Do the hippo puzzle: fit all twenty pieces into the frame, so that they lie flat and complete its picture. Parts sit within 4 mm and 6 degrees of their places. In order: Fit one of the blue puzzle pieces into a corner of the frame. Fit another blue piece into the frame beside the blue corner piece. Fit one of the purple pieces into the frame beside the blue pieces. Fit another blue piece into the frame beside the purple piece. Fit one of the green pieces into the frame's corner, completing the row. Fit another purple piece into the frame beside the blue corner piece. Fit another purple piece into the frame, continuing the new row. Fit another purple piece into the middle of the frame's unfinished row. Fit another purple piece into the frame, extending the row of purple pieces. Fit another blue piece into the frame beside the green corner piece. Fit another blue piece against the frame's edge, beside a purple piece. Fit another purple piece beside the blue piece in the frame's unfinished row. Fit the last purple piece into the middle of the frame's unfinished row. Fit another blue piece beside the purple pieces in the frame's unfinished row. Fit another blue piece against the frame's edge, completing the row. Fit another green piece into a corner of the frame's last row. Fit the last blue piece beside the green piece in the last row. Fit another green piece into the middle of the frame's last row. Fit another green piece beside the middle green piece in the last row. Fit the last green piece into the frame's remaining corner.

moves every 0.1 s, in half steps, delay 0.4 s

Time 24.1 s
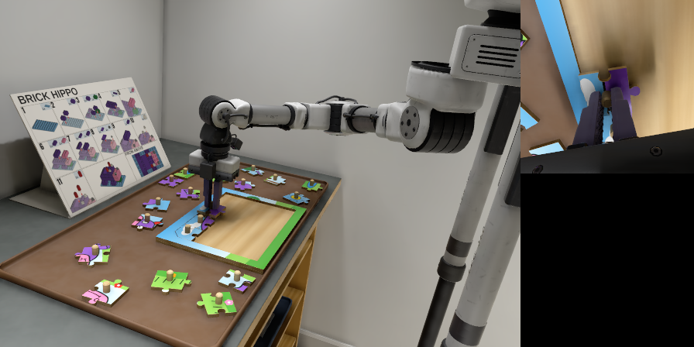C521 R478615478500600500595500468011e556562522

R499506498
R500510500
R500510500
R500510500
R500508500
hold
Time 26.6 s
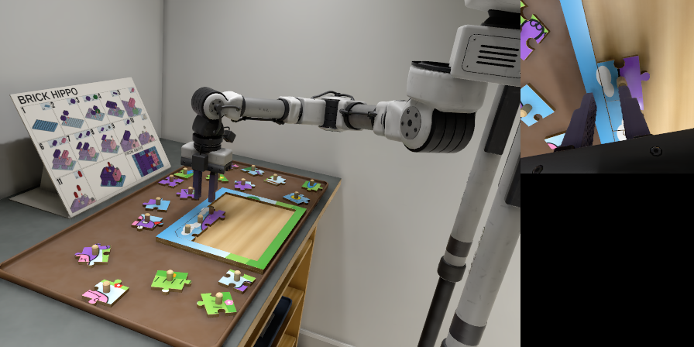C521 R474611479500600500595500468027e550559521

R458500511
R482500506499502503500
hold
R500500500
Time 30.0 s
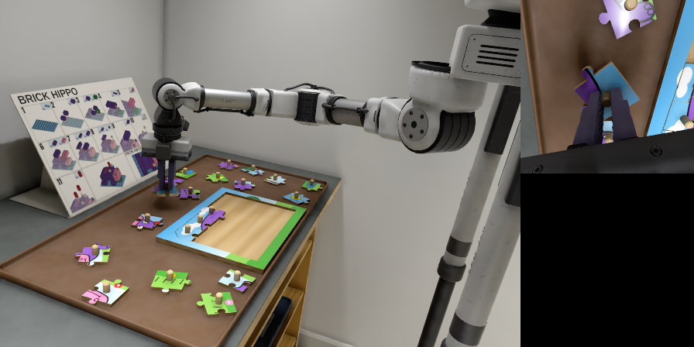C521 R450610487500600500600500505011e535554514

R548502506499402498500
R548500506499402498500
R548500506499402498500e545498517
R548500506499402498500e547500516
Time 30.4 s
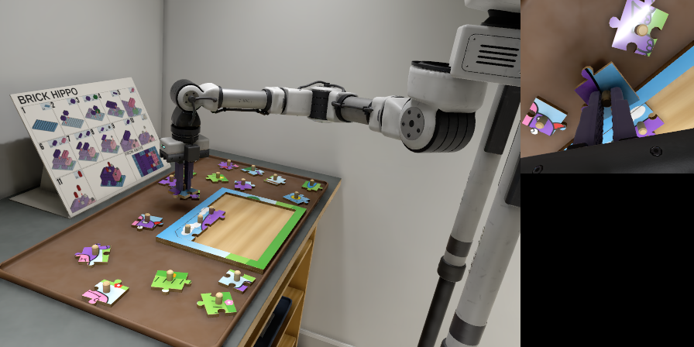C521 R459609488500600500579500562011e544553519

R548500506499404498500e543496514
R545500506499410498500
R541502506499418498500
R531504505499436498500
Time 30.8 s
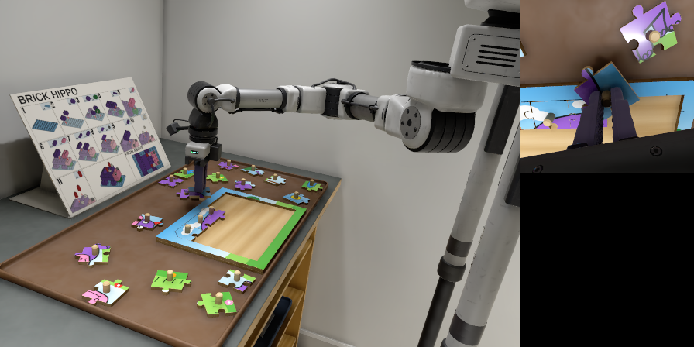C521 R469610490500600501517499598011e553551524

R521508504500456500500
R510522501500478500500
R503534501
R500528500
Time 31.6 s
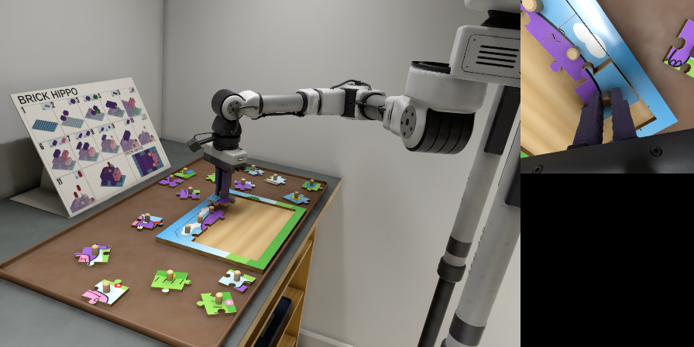C521 R483614491500600500429500571011e565551527

R499502498
R501504497
R502508499
R500510500
R500510500
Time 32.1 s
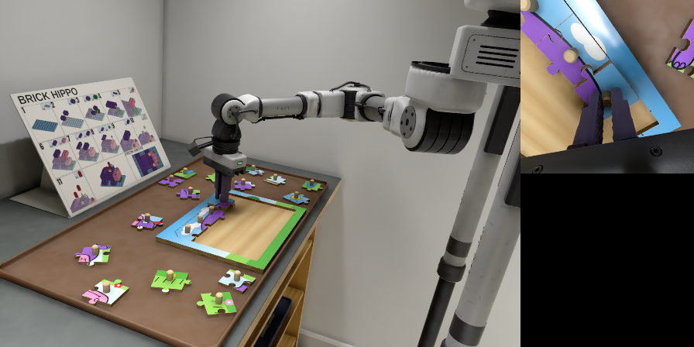C521 R483615491500600500429500571011e565552527

R500510500
hold
R500502500
hold
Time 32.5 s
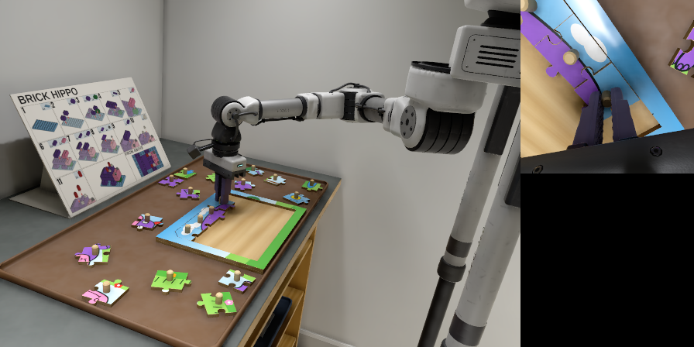C521 R483617491500600500429500571011e565552527

hold
R500502500500500500516
hold
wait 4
R500486500
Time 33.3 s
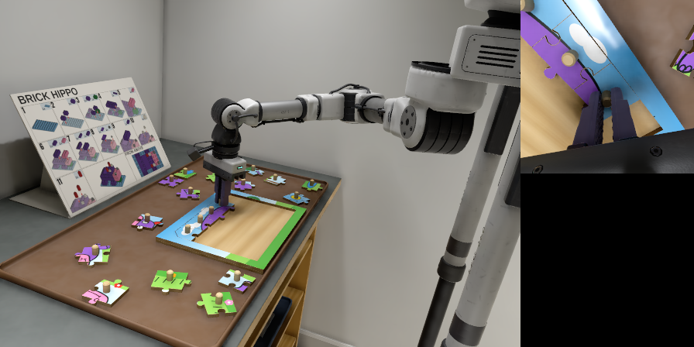C521 R483618491500600500429500571011e565553527

R500462500
R510454506500504500500
R530466515500514500500e535490507
R552484529500528500500e558502507
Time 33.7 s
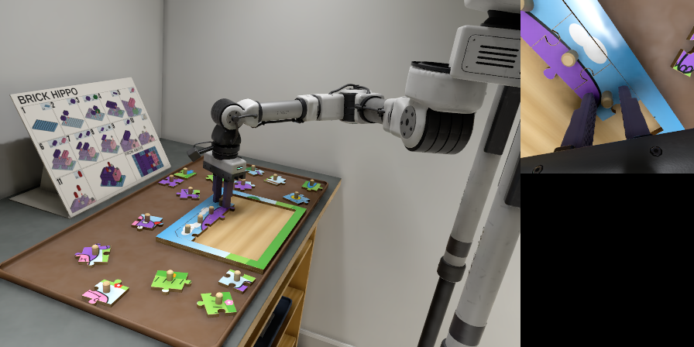C521 R483618491500600500429500571027e565553527

R575496539500538500500
R591500548500546500500
R601500552499552498500
R603500555499552498500
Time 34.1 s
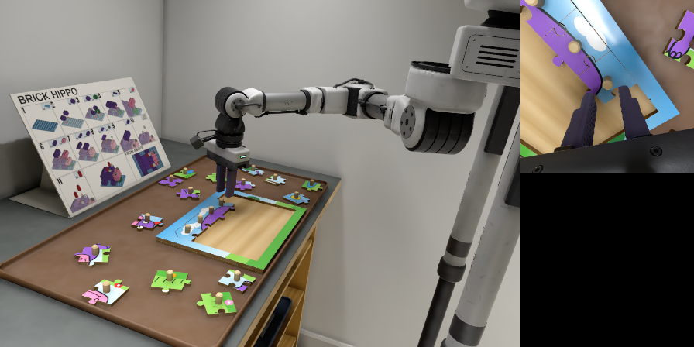C521 R486611492499600500433499574027e569550527

R603502555502552499500
R599500553502552499500e612504473
R594500549499548498500
R577500540499538498500
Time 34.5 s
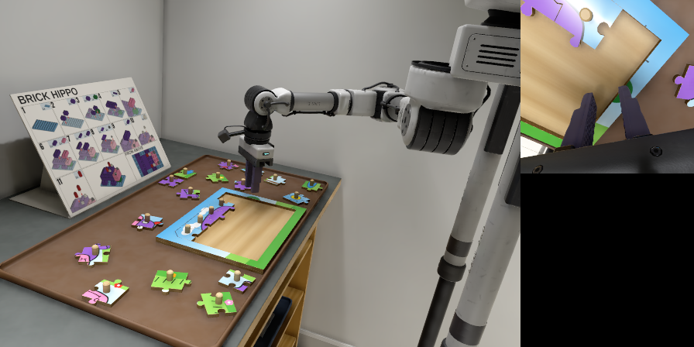C521 R502610501499600500455499590027e590550528

R554502528500528500500
R531500517500516500500
R513500506
R504500502502502499500
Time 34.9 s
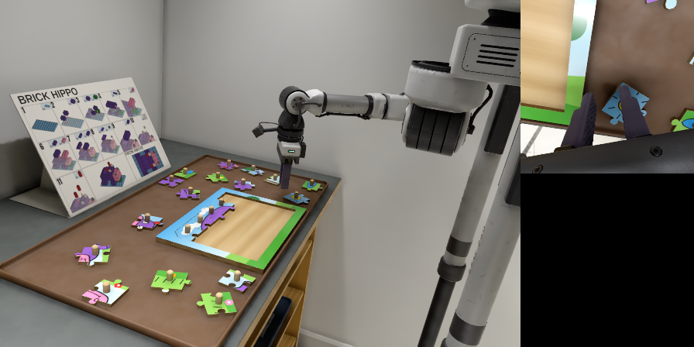C521 R523610512500600501493499600027e615551523

hold
hold
R498522501
R498542501
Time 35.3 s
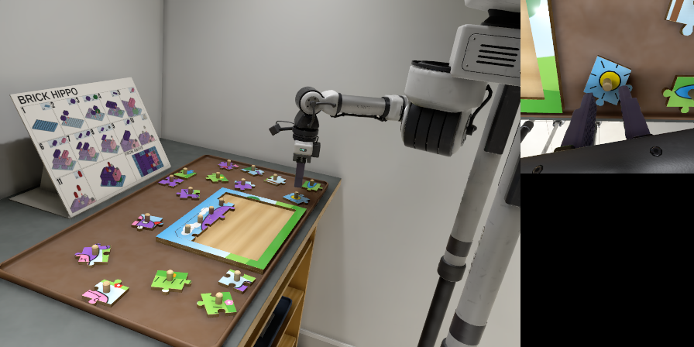C521 R534610517500600500511500599027e623550519

R500546500
R500536500
R500520500
hold
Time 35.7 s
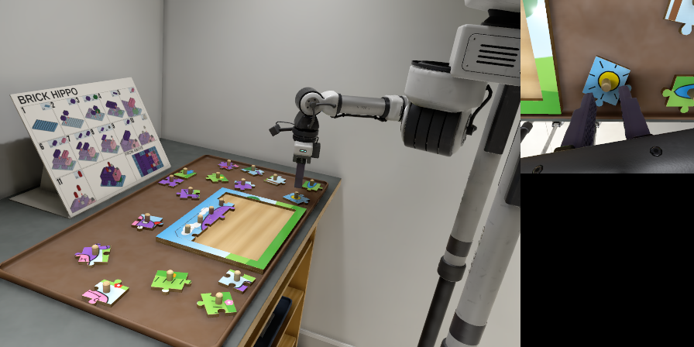C521 R534611517500600501511499599027e623551519

hold
R500500500500500500473
hold
hold
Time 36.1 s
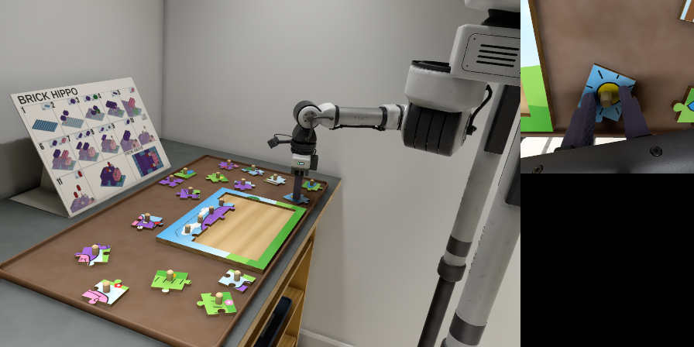C521 R534619518500600501511499599027e623554519

hold
hold
hold
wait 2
R500472500
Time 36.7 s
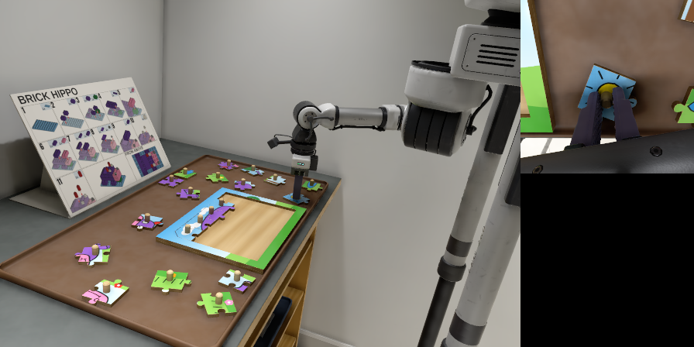C521 R534620517500600501511499599011e623554519

R496450498500502500500e498482504
R479450492500516500500
R454468485500534500500
R425484479500556500500
R401496470500574500500
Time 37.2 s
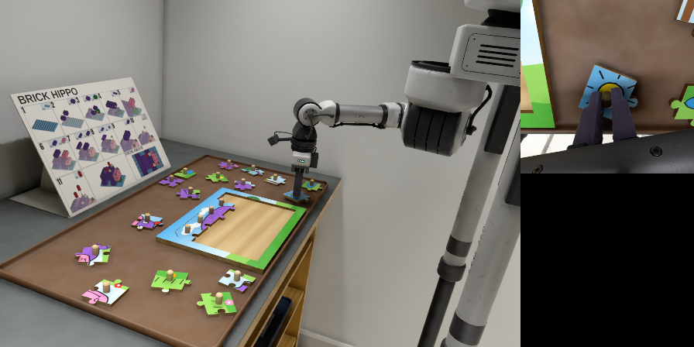C521 R534618518500600501511499599011e623553519

R387500467501586502500
R382500466501590502500
R386500465501586502500e379516511
R399500467501578502500e392518502
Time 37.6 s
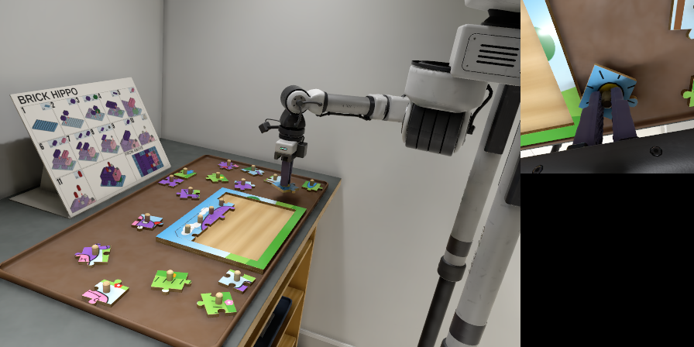C521 R522610514500600500541500591011e613552523

R423502476501560502500
R450508486501540502500
R475522494501520502500
R492534498
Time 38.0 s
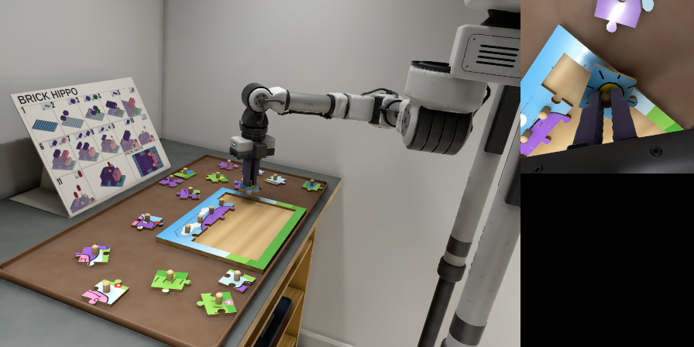C521 R497610507501600500587500549011e587555528

R500526500500500500500
hold
hold
R500500500
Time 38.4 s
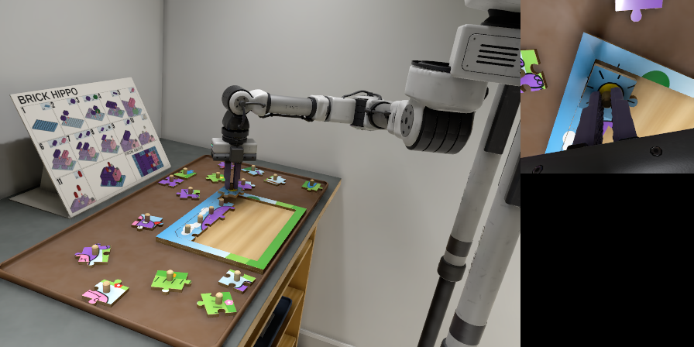C521 R488613504500600500597500525011e574557527

hold
R500502500
R500504500
R500506500
R500510500
R500512500
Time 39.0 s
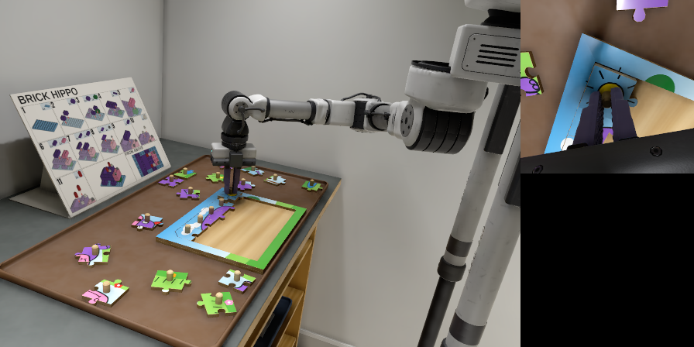C521 R488616504500600500597500525011e574559527

R500512500
hold
hold
hold
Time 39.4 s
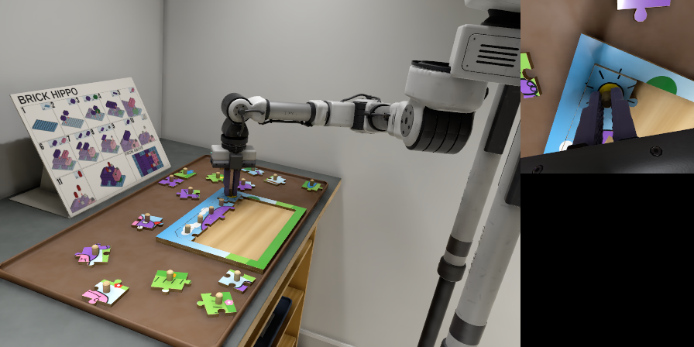C521 R488617504500600500597500525011e574559527

hold
R500502500500500500516
hold
hold
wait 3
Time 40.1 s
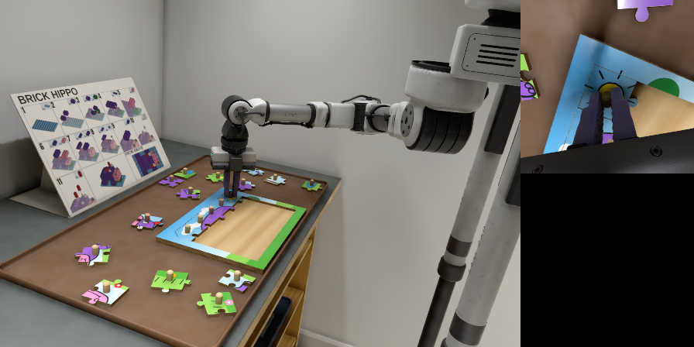C521 R488618504500600499597500525011e575560527

R500486500
R499462498
R489454490
R474470476
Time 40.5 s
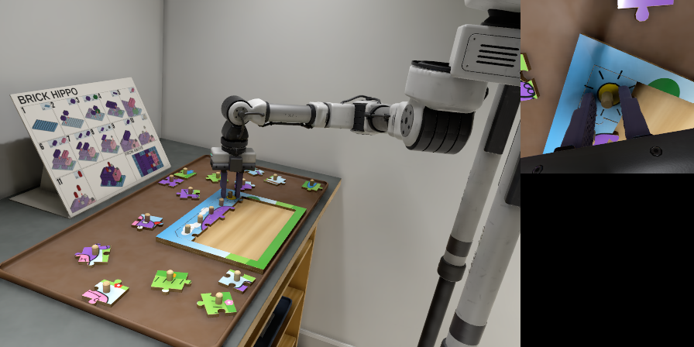C521 R488619504500600500597500525027e575560527

R454488458
R434496439
R419498427500502500500
R413500419e393504466
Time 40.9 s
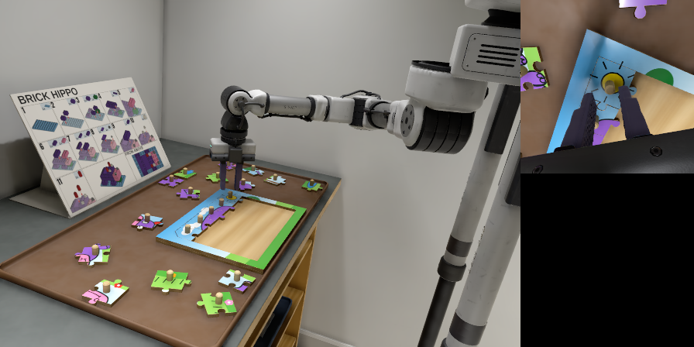C521 R487612503500600500597500525027e573557527

R409500417e390504456
R408500415501502502500e396500450
R413498419
R418498425
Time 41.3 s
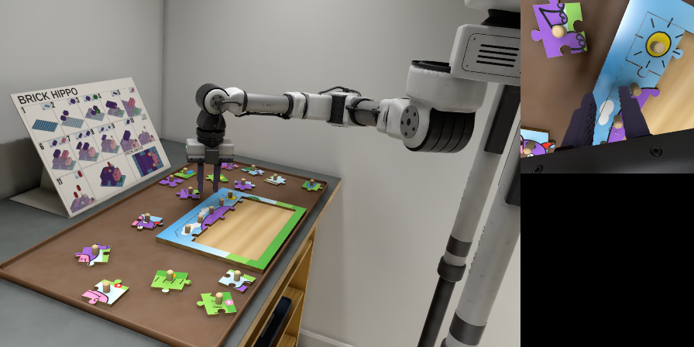C521 R472611489501600500597499525027e557556524

R433500438
R452500454
R471500475
R488498491
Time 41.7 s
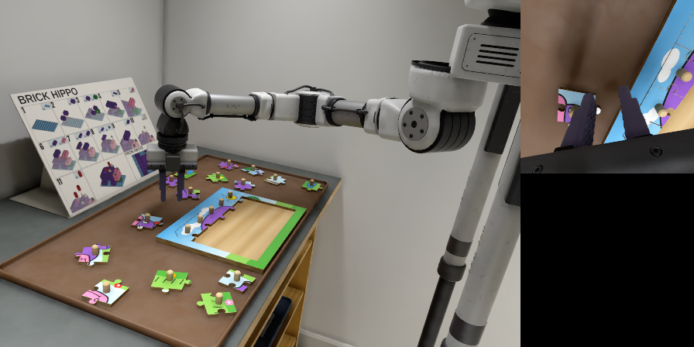C521 R453611472501600500597499524027e534556513

hold
hold
hold
hold
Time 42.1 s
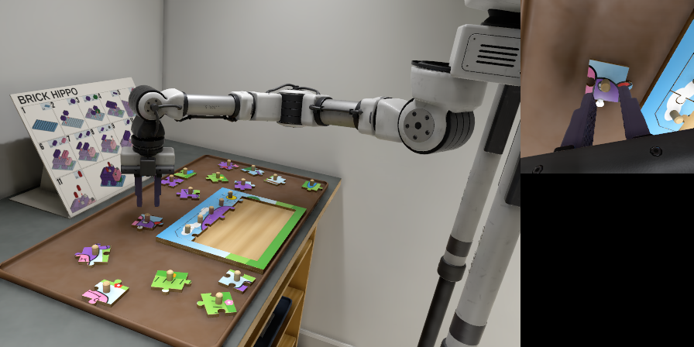C521 R443611464501600500597499524027e523555505

R500522500
R500542500
R500546500
R499536498
R500520500
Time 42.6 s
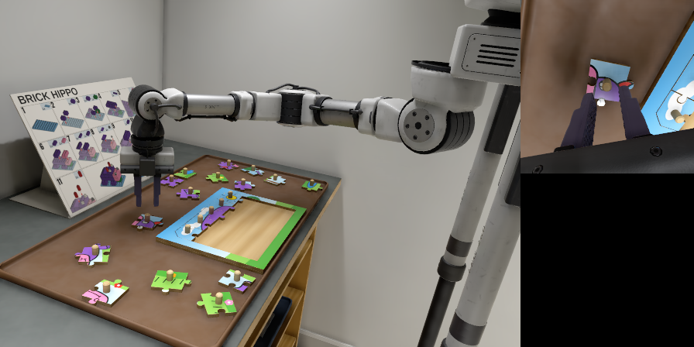C521 R443611464500600500597500524027e523555505

R500508500
hold
R500500500500500500473
hold
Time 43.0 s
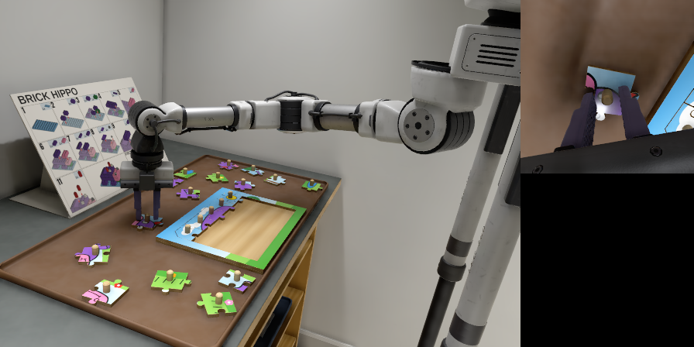C521 R443620463501600500597499524027e523558504

hold
hold
hold
hold
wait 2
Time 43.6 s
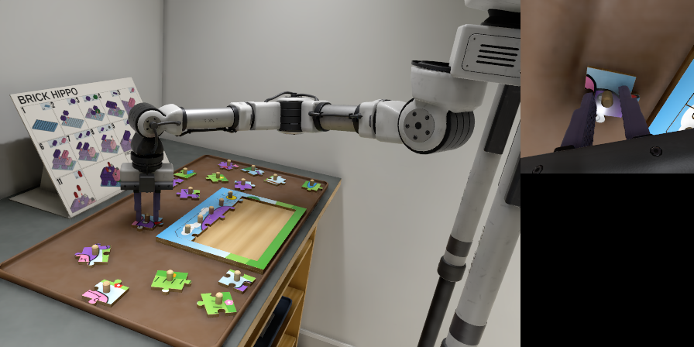C521 R443620463501600500597500524027e523559504

R500474500
R502450499500498500500
R509446495500484500500
R516462493500464500500
R524480490499442498500
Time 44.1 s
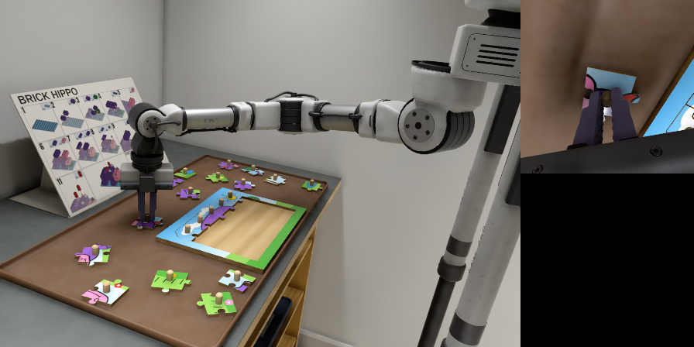C521 R443620463500600500597500524011e523559504

R532494488499424498500
R537500485500414500500e518504515
R541502483500408500500
R541502483501406497500
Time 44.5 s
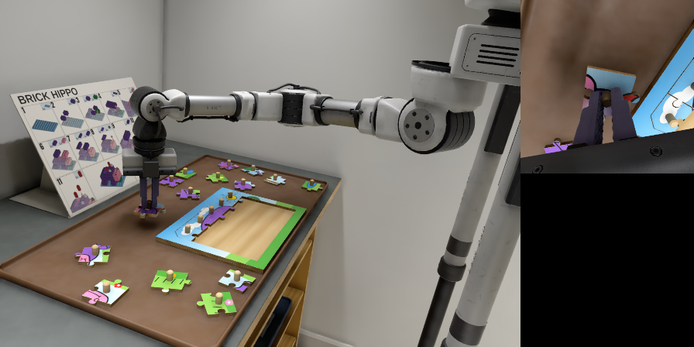C521 R445610463500600500593500536011e523554505

R539500484501406497500
R541500483499406498500
R541500483499406498500
R539500484499408498500
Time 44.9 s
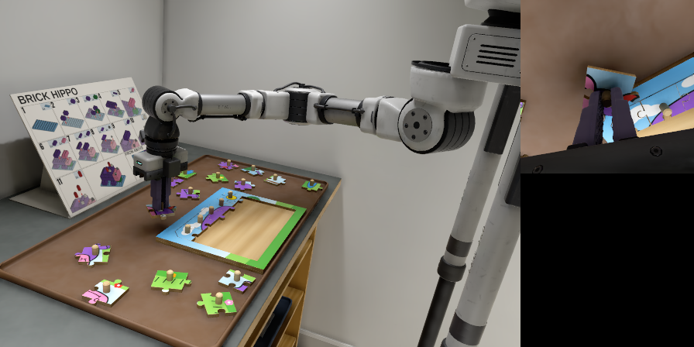C521 R451609460500600500563500578011e527554509

R539500484499408498500
R541500483499406498500e516498511
R541500483499406498500e515502510
R539502484499406498500
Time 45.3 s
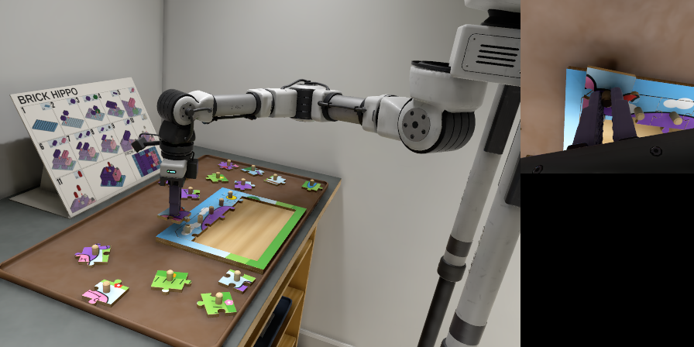C521 R460610456500600500498500600011e531551512

R539502484499408498500
R538500482500412500500
R533500485500420500500
R524502490501440497500
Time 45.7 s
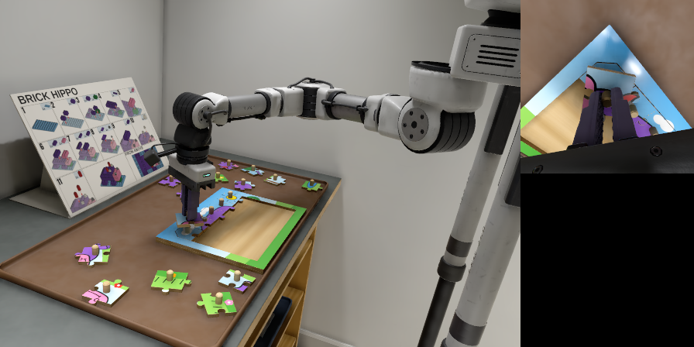C521 R470609452500600500428500569011e534551514

R518508494501460497500
R510524497500480500500
R503536498
R500526500
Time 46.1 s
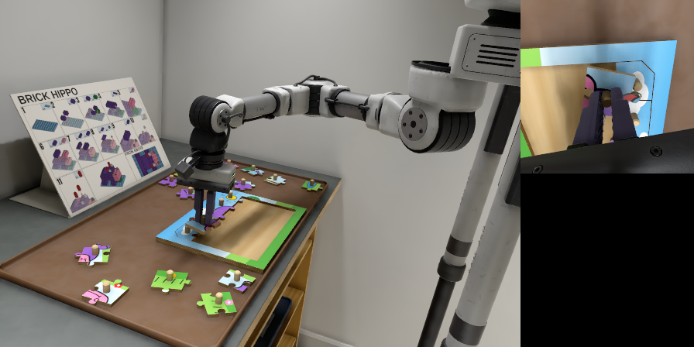C521 R478610448499600500401499512011e537548516

R500510500500500500500
hold
hold
R500500500498500501500
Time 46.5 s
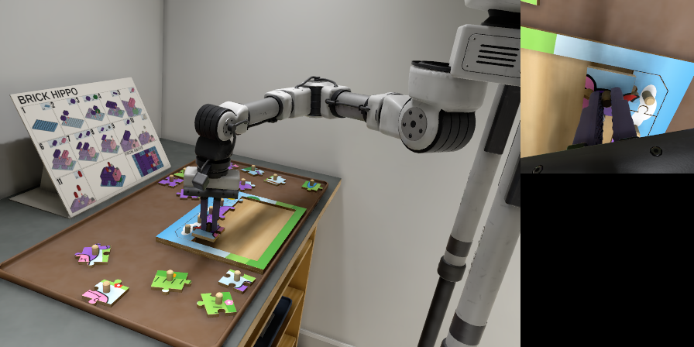C521 R480614447499600500400499493011e537550516

R500502500497498502500
R500504500497498502500
R500508500
R498512501
